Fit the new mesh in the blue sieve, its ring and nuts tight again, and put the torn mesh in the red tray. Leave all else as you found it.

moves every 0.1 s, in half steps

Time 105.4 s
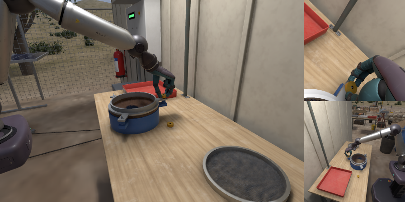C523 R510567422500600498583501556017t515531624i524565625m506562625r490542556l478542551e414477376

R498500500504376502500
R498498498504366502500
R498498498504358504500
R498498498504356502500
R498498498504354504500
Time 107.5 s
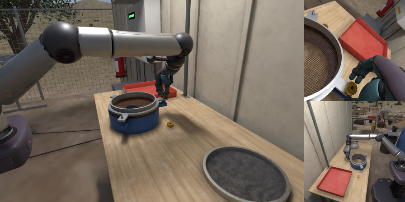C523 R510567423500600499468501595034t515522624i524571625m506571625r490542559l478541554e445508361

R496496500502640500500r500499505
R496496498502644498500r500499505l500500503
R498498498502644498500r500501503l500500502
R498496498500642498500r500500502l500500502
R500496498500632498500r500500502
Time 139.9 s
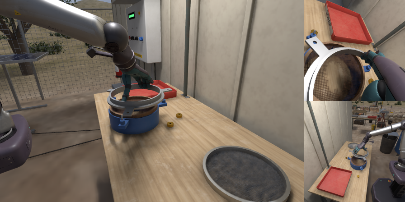C523 R482558393499600500532500595096t515470611i521630607m504630609r488629606l470624585e400472341

R537500366500474502500t508474472m498512492r498517485
R537502366500474500500m498512492
R537506366500474500500t508474471r498517484e537546434
R537518368500476500500r498518484e541554434
R536530372498476500500m498513492
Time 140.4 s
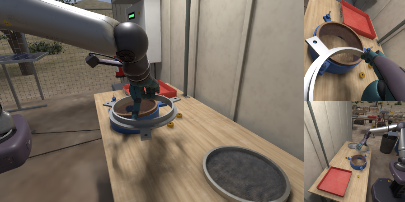C523 R490560365499600501514500599096t516470611i521630607m504630608r488629605l470624585e407480327

R532550385498478502500r497518484
R525568409498482502500t508473470r497518483
R515590439
R508608468500494500500r497518483
R501612488r497519483
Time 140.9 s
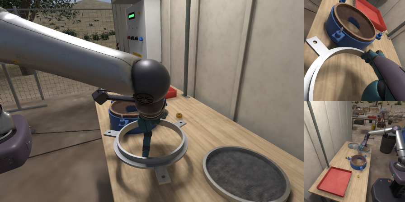C523 R495578350498600500504500600096t516471612i521630606m504630608r488630605l470624585e417492317

R498600498t508473469
R496576500i501506496
R498552500r497519482
R498532500i501505496m497511492
Rt509472468
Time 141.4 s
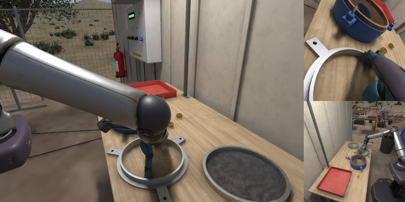C523 R495592350498600500503501600096t515471611i521630607m504631608r488630605l470624585e421499314

hold
Rt510473469
hold
Rr496520481
Rt511473469i501505496
hold
R498500502
Rt511473469i501505497r496521480
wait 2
Rt504490495i501496504m499499503r499502500l502495506
Rt501496499i500495505m500496504r499498503
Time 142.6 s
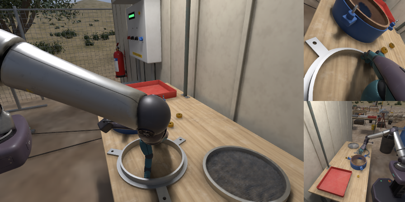C523 R495592350498600499503501600096t516469612i521629609m504629610r488628607l470622588e421499315

Rt499498500i500494505m500495504r500496504l502495505
Rt499500500i500493505m500494504r500495504l501498502
Rt499502501m500495504
Rt500503502r500497502
Rt500507504i500496502m500498501
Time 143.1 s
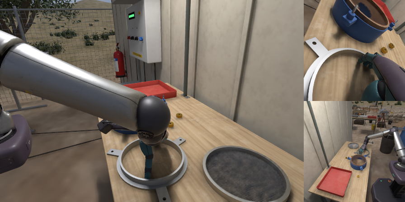C523 R495592350498600500503500600096t515471613i521620615m504624615r488623611l471618591e421500314

Rt501522510i499487506m500491503
Rt502538512i499479507m500486504
Rt501530509i499485505m500488504
R496492502t500517505i500494502m500496502
R496472504t500503501i500503499m500503500
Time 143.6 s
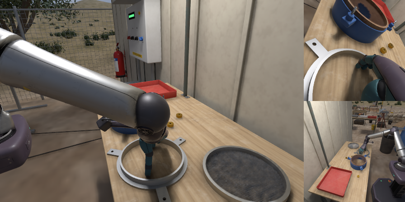C523 R495591349498600499504501600096t515493623i520605621m504612619r488622612l471618591e421499315

R498450504502500498500t500493497i501509497m500506498
R498430502502500496500t500477490i501515494m500509497
R496436500t498479491
R496458500m500504499
Rt500496498i500502499
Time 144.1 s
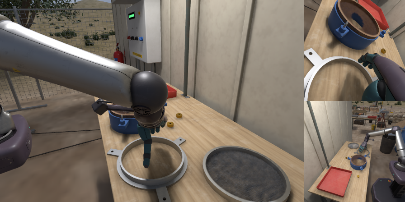C523 R495580350500600500504500600096t514473614i521621615m504621616r488622612l471618591e417494316

Rt501499499
hold
hold
Rt500501501i500497502m500499501r500496502
Rt503506505i501492506m501494504r499469506l501488509
Rt502511507i502488508m502489507r500431489l503453515
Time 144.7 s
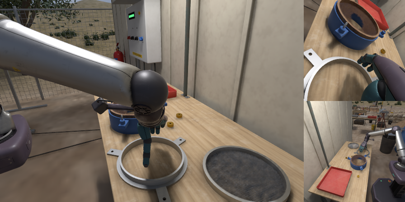C523 R495580350500600500504500600096t516476617i522616618m505618618r487603617l472611597e417494316

Rt498513507i502488507m502487508r502426461l507426493
Rt500509505m501490506r503453451l506437463
Rr502486467l505467457
Rt501502501r501498487l502493475
Rr501499496l501500494
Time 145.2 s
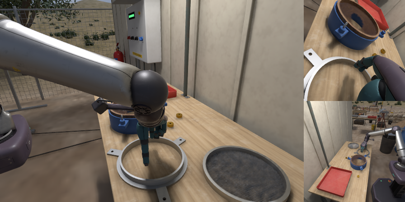C523 R495580350500600500504500600096t516488623i523606624m506606626r490541568l479538564e417494316

Rr500500498l501500498
Rr500500498l500500498
R496486504500498500500t500511502i500483502m500488500l500501496
R495462512500496500500t500511501
R492442534500488500500t500513501i500486501m500489500
R489432568500478500500t500510500i500490500m500489500
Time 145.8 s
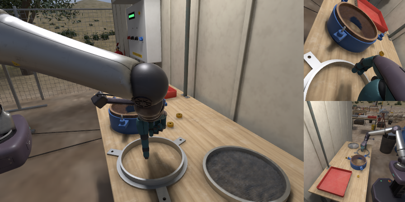C523 R495575351500600500501500600078t515499625i523590626m506595626r490540566l479539559e416492318

R483440599500466500500t500511500i500490500m500489500
R480454623500458500500t500512500i500490500m500489500
R479468635500454500500t500511500i500489500m500488500
R479476639500452500500t500510500i500488500m500488500
R480480629500456500500t500509500i500494500m500487500
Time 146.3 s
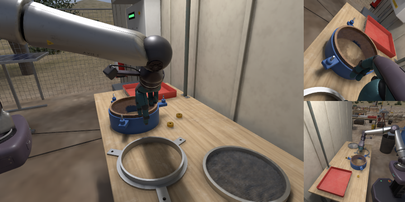C523 R492567372500600500476500597048t515514625i523576626m506579626r490540566l479539559e421490327

R481482609500464500500t500509500i500494500m500494500
R486488575500474498500t500501500i500498500
R492492542t501512497i500490498m500493497r500500499l500500499
Rt500504499i500498499m500497499r500499500l500499500
Rt501515497i499493498m500493498r500500499l500500499
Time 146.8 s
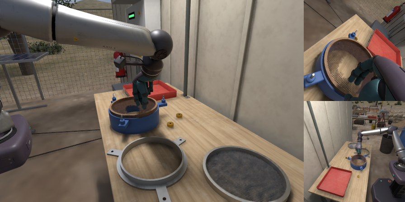C523 R489564391500600499456501590022t516528623i523564625m506566624r490540565l479539559e426491334

Rt499498501i500504501m500502501r500500501l500500501
Rt500508498i500497499m500496499r500501499l500500499
R498502500t499494502i501504501m500503501r500500501l500500501
R498520500502500502500
R498538500
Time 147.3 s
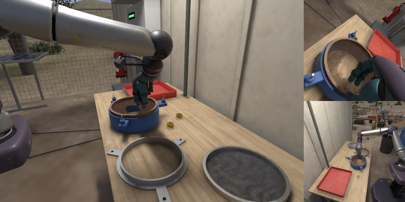C523 R489565391500600500456500590022t515529624i524566625m506566625r490540566l478539559e426491334

R498550500
R498546500t500499500
R496530500
hold
hold
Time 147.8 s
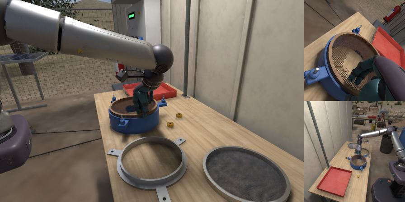C523 R489573391499600500456499590025t515527625i524567625m506567625r490540566l478539560e429494333

hold
hold
Rt500506500i500495500m500496500
hold
Ri500495500m500496500
Rt500505500i500495500m500496500
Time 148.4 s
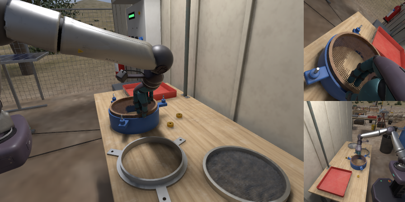C523 R489573391499600500456499590015t515532625i524562625m506563625r490540566l478539560e429494333

Rt500505500i500495500m500496500
Rt500505500i500495500m500496500
Ri500494500m500496500
Rt500500499i500495500m500496500
Ri500494499m500496500
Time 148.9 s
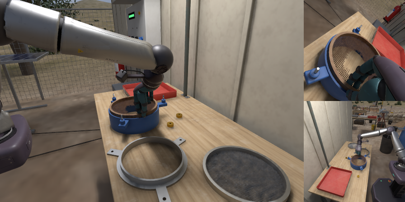C523 R489573391499600500456499590005t515535625i524555626m506557625r490540566l478539560e429494333

Ri499499499m500495500
Rm500495500
Ri499499500m500498500
Rt502520493i498489496m500493495r500500498l501500499
Rt505538480i495480491m499484489r500500497l501500497
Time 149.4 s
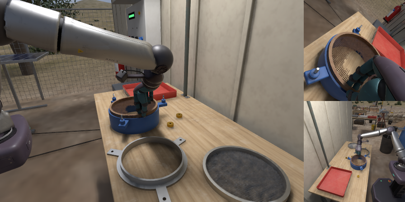C523 R489573391499600500456499590003t515535624i524553625m506553625r490540566l479539560e429494333

Rt508549467i493474485m498478484
Rt508547468r500500497l501500497
R498498500r500500497l501500497
Rt508546469m498478485r500500497
R500496498504500500500r500500497l500500498
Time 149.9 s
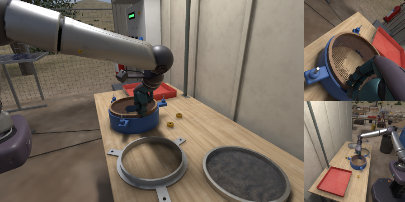C523 R489573391499600501456499590000t515538623i524552625m506553624r491540561l480539555e429494333

R500492498512500505500r500500497l500500498
R500486496522500509500
R500480494529500515500r500501498l500501498
R500478494535500518500
R500476494537500518500
